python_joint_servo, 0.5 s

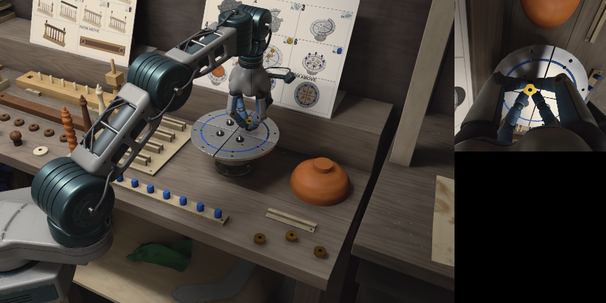R joints 24 -55 49 41 -12 90 -152, 640 203 141, 0 0 -100, -97 -25 0, 19, tips 0 -22 157, 21 0 157, 0 17 157, -18 0 157. Torso joints 570. Base. Camera 306 -744 786, 22 77 -60, 96 -28 0
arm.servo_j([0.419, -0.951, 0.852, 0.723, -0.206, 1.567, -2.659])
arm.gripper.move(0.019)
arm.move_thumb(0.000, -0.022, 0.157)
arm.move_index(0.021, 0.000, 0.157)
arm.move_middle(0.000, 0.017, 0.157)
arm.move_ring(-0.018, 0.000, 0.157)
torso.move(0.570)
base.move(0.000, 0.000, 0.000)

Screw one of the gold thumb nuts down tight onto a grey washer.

arm.servo_j([0.439, -0.976, 0.876, 0.703, -0.208, 1.563, -2.654])
arm.gripper.move(0.005)
arm.move_thumb(0.000, -0.011, 0.152)
arm.move_index(0.002, -0.001, 0.147)
arm.move_middle(-0.002, -0.002, 0.147)
arm.move_ring(-0.003, -0.001, 0.150)
